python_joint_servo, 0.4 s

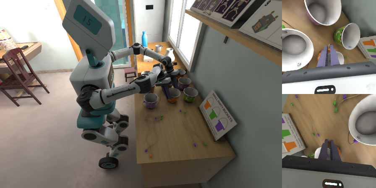R joints 99 -7 -107 65 -99 90 -156, 562 -6 89, 33 -34 -88, -65 60 -47, 10. L joints 96 28 -103 72 -85 54 92, 658 104 89, 37 -29 -88, 65 -60 47, 10. Torso joints 266. Base. Camera 322 -734 799, 2 75 -67, 100 -6 -4
right.servo_j([1.734, -0.122, -1.872, 1.130, -1.727, 1.577, -2.716])
right.gripper.move(0.010)
left.servo_j([1.675, 0.484, -1.795, 1.258, -1.477, 0.946, 1.612])
left.gripper.move(0.010)
torso.move(0.266)
base.move(0.000, 0.000, 0.000)

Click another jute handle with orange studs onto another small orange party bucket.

right.servo_j([1.737, -0.106, -1.869, 1.166, -1.738, 1.554, -2.699])
right.gripper.move(0.000)
left.servo_j([1.662, 0.478, -1.780, 1.240, -1.443, 0.951, 1.572])
left.gripper.move(0.000)
